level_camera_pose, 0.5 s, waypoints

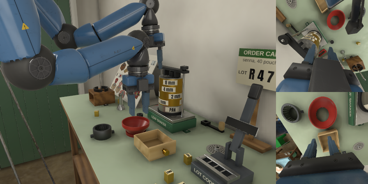R -1 238 627, 0 100 -1, 92 0 38, 38. L 59 110 777, 8 100 0, -96 8 28, 44. Base. Camera 361, 0 27 96, 100 2 0
R500560407500600499592500538038 L515528444508600500404508528044 B500500500

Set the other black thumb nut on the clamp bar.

L504545453504600501408504461044
